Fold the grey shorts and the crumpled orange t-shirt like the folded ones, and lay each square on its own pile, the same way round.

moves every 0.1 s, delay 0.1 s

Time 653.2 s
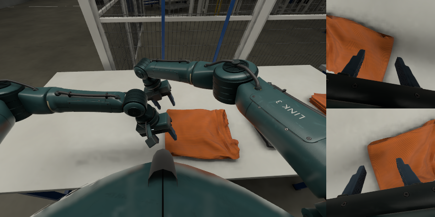C548 R509615353542591498591458495064e544547310 L507614309541591498409541505064e410555302 E500548

R506516500500501496500 L505516500500500496500
R505515500500500497500 L504515500500500497500
R504515500500500498500 L504515500
R503514500500500498500 L503515500500500498500
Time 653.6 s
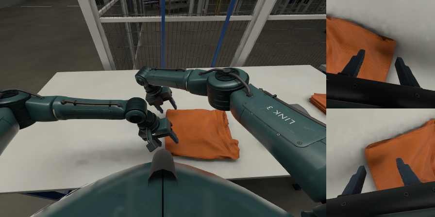C548 R512622353547588497588453495064e541551308 L509620309547588497412547505064e410560300 E500548

R502514500 L503513500
R501512500500500499500 L501512500500500499500
R501511500500500499500 L502511499500500499500
R501510500500500499500 L501509500500500498500
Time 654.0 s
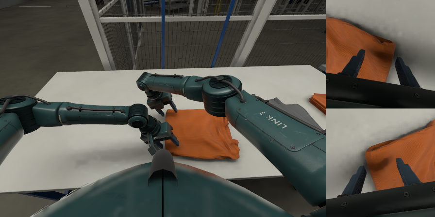C548 R513627353549587497587451495064e539555307 L510626309548587497413549505064e411564300 E500548

R501505500500500499500 L500505500
R500502500
hold
R500500500 L500500500
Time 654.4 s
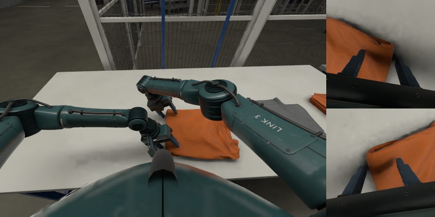C548 R513631353550587497586450495064e537557306 L510629309550586497414550505064e410566299 E500548

hold
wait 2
R501500500
hold
hold
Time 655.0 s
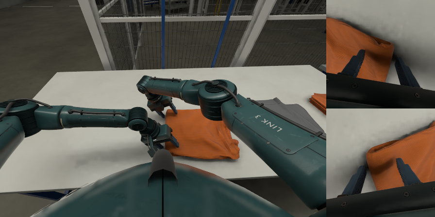C548 R513631353550587497586450495064e537557306 L510629309550586497414550505064e410566299 E500548

hold
R500501500500500500492 L500501500500500500492
R500502500500500500484 L501502500500500500484
R500502500 L501503500
R501502500500500500489 L501502500500500500487e502498502
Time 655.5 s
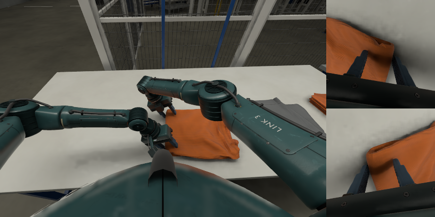C548 R513631353550587497586450495048e537557306 L511630309550586497414550505049e411566299 E500548

R501502500 L500502500
R501503501500500500490 L500502500500500500490
R500503501500500500490 L500503500500500500490
R500502500500500500490 L501502500500500500490
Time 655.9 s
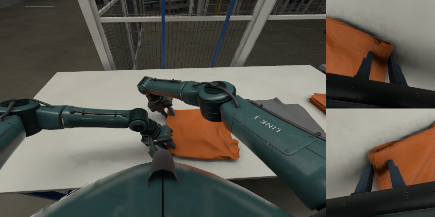C548 R514632353550587497586450495030e537558306 L511630309550586497414550505030e411566299 E500548

R501502499500500500490 L501502500
R501502500500500500492 L501502500500500500492
R501503500 L501503500
R501503500500500500493 L500503500500500500493
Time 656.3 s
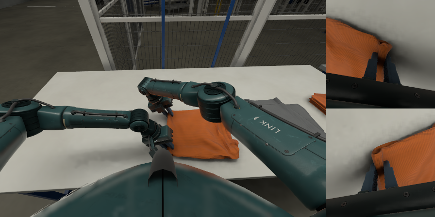C548 R514633353550587497586450495014e537559306 L511631309550586497414550505014e411567299 E500548

R501503500500500500493 L500503500500500500493
R500503500500500500495 L500503500
R500504500500500500495 L501503500
R501505500 L501504500
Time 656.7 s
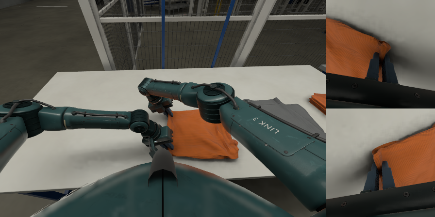C548 R514633353550586497586450495008e536559305 L511632309550586497414550505008e412567299 E500548

hold
R500504500
hold
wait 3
R501500500 L501498500500500501500
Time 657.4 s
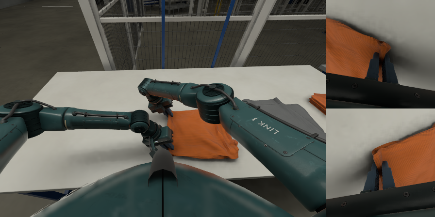C548 R514633353551586497586449495008e536559305 L512632309550586497414551505009e412567299 E500548

R501495500500499502500 L501493500500500502500
R502492500500500503500 L502490500500500502500
R503489500e511487506 L503488500500500502500
R503486500500500502500 L503486500500500502500
